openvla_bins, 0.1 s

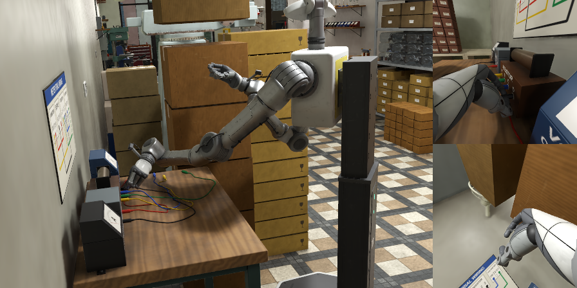R -21 -315 1878, -76 0 -65, -52 -60 60, 12, tips 16 31 122, 18 71 124, 7 47 80, -11 43 71. L -363 184 1749, -52 84 -13, -25 0 97, 0, tips 18 -40 122, 19 -63 123, 7 -49 68, -11 -47 60. Base. Camera 656, -6 -96 -27

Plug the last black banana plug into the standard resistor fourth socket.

128 128 128 128 128 128 29 128 128 128 128 128 128 128 128 128 128 128 128 127 128 128 128 128 128 1 128 128 128 128 128 128 128 128 128 128 128 128 128 128 128
